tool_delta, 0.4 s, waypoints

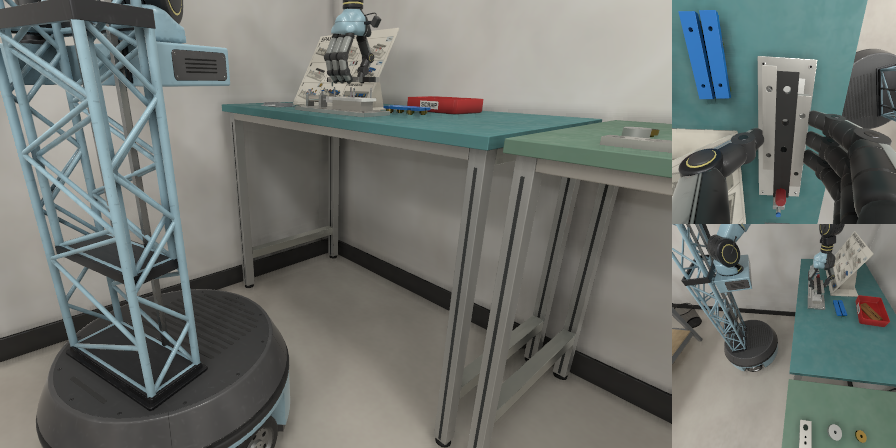R 48 -11 1265, 1 100 -1, -76 0 -65, 51, tips 0 -38 176, 30 37 178, 0 37 178, -30 37 178. Base. Camera 951, 0 35 94, 100 -1 0

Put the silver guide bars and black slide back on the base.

R500500504500500500485t500519495i500489498m500490498r500488497 B500500500
